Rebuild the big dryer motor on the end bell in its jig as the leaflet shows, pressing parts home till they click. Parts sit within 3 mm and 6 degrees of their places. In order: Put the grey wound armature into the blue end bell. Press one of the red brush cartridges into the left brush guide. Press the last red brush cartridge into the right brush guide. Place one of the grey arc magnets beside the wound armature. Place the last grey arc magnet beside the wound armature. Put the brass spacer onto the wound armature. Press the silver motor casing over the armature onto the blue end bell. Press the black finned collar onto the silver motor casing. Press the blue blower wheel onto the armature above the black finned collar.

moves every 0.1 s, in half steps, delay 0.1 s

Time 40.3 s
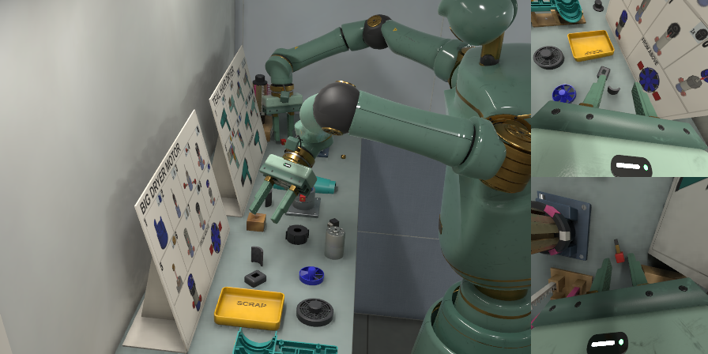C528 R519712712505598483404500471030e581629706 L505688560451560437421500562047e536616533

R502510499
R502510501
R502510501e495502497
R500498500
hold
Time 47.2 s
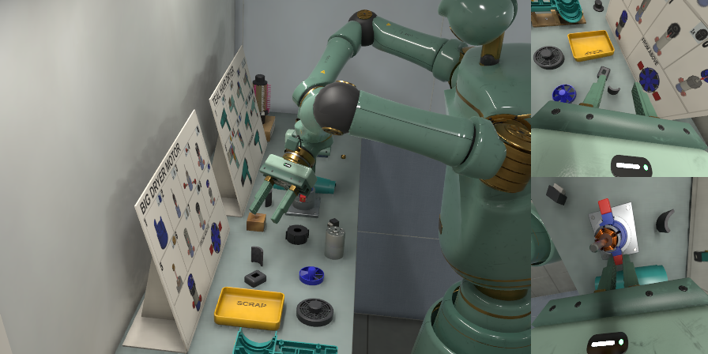C528 R530704628497598483401500515013e569623693 L505688560451560437421500562047e536616533

R501498498
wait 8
R500498500500500500515
R500498500500500500511
hold
R502500501
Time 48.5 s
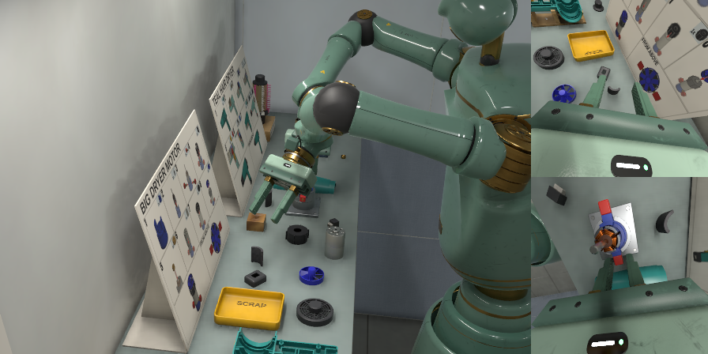C528 R530704627497598483401500515024e569623693 L505688560451560437421500562047e536616533

R502492501 L502502501502500499500
R501468502 L501516498507500496500
R500444506 L501530498511500490500
R501432511 L501536498513500489500
R504434516499502502500e526468519 L501534498513500489500
R504442526497510503500e535480532 L501532498
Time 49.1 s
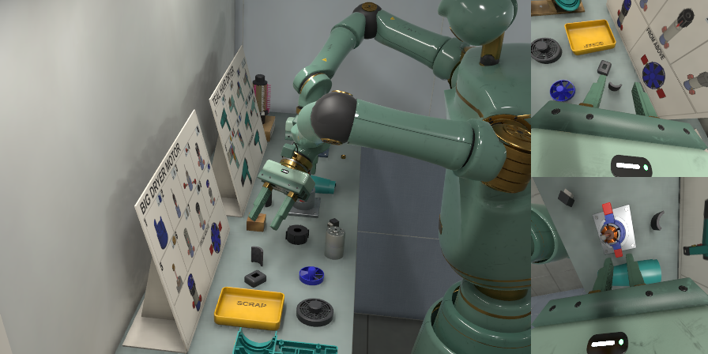C528 R530695629497598483401500515024e571617695 L504694560454567441421500561047e535620530

R506454539494518507500 L501526498505500497500
R507470552491526510500 L500518500
R508478558489530512500e566498557 L502508501
R508482562488532513500e573498552 L502502501e499502502
R508484562490534514500 Le499502502
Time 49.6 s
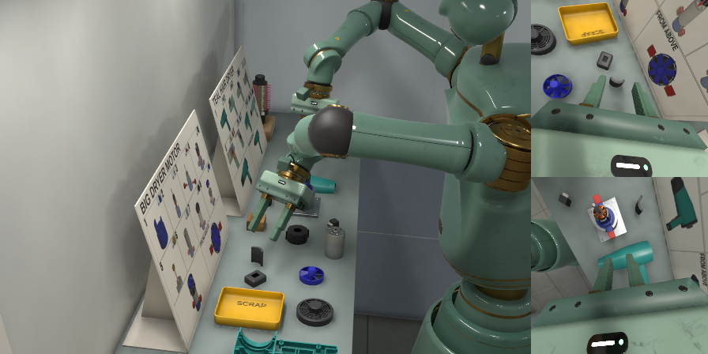C528 R532684640486597478406494532024e585614706 L504700559457571444421500561047e534625527

R508484564490534514500
R506484564488532513500
R508482564488532513500
R508482564491534512500
R507482566491534512500
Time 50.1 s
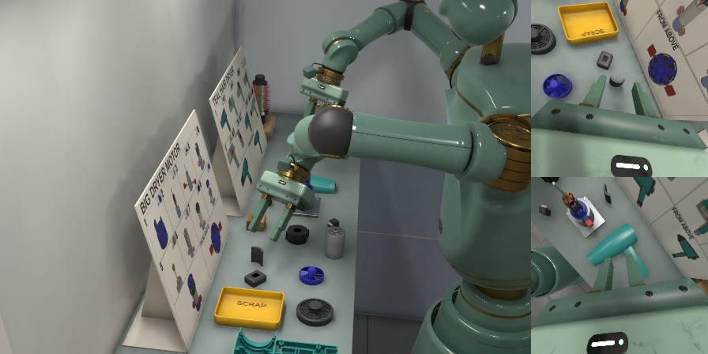C528 R533680657467591475421488559024e605619718 L504700559457571445421500561047e534625527

R505484566490532514500
R507484566488532513500
R507482566488534513500
R507482568490534514500
R507482568490532514500
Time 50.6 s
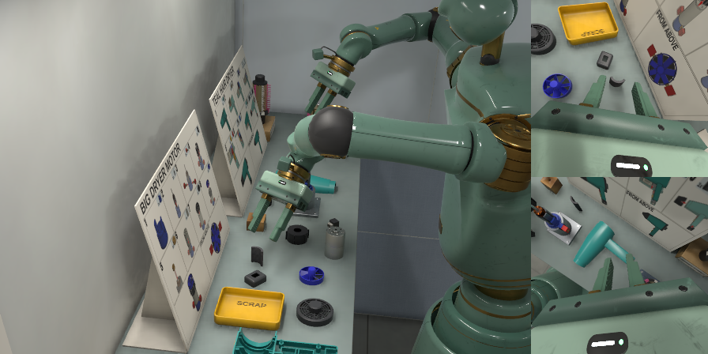C528 R535675674450584479444487582024e626629723 L504700559457571445421500561047e534625527

R507482568490532514500
R507482568490534514500
R507482566488534513500
R509482569488534513500
R508480570490534514500e542526490
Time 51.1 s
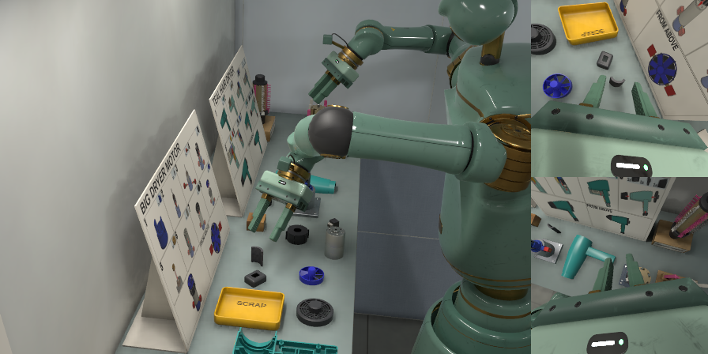C528 R538671692435575488472490595024e641640722 L504700559457571445421500561047e534625527

R509482569491532512500e538522489
R508484564491532512500
R508482558490530514500
R509488546494524509500
R503490534497514505500
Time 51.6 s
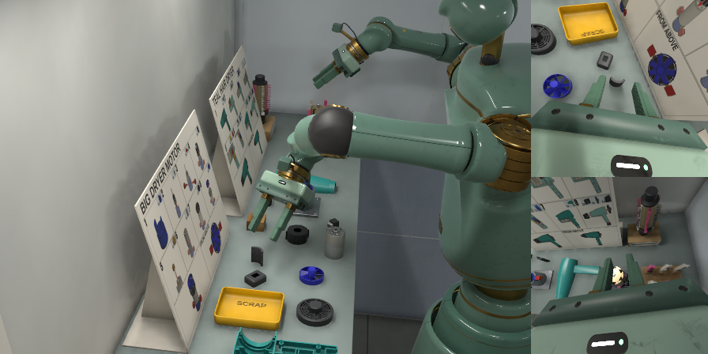C528 R540667709425566502501498600024e651648719 L504700559457571444421500561047e534625527

R502496517
R503498505499502502500
hold
hold
hold
